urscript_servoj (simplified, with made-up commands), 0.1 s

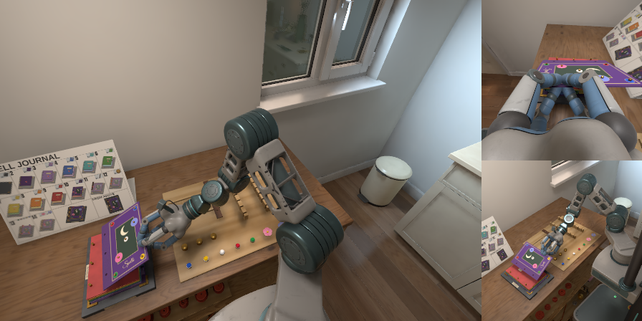R joints 34 -54 43 128 -64 -10 58, 419 306 154, -8 91 -40, 75 -21 -63, 4, tips 0 -11 156, 11 0 156, 0 12 156, -12 0 157. Torso joints 576. Base. Camera 18 136 793, 69 -24 -69, -33 -94 0
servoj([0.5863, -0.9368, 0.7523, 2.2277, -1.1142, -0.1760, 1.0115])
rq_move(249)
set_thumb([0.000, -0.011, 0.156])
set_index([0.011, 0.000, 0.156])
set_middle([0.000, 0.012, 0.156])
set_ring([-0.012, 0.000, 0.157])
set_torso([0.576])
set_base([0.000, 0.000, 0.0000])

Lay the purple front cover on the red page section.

servoj([0.5814, -0.9564, 1.0255, 2.1171, -1.2907, -0.3046, 0.8505])
rq_move(255)
set_thumb([0.000, 0.011, 0.142])
set_index([-0.021, 0.000, 0.131])
set_middle([0.000, -0.022, 0.131])
set_ring([0.022, 0.000, 0.131])
set_base([0.000, 0.000, 0.0003])
